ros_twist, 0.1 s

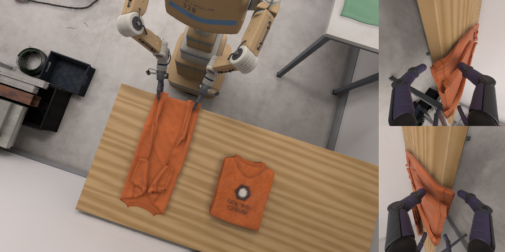R 511 -114 -2, 85 15 -50, -49 -9 -87, 65, tips 0 -41 146, 0 41 146. L 509 108 -3, 85 -15 -50, 49 -9 87, 65, tips 0 41 146, 0 -41 147. Base. Camera 750 141 1216, -10 -3 -99, -31 95 0

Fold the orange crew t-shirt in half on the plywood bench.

right_twist: {linear: {x: -0.006, y: -0.001, z: 0.003}, angular: {x: 0.00, y: 0.00, z: 0.00}}
right_gripper: {position: 0.056}
right_thumb: {thumb_x: 0.000, thumb_y: 0.026, thumb_z: 0.000}
right_index: {index_x: 0.000, index_y: -0.027, index_z: 0.000}
left_twist: {linear: {x: -0.004, y: 0.000, z: 0.002}, angular: {x: 0.00, y: 0.00, z: 0.00}}
left_gripper: {position: 0.056}
left_thumb: {thumb_x: 0.000, thumb_y: -0.026, thumb_z: 0.000}
left_index: {index_x: 0.000, index_y: 0.027, index_z: 0.000}
cmd_vel: {linear: {x: 0.000, y: 0.000}, angular: {z: 0.00}}
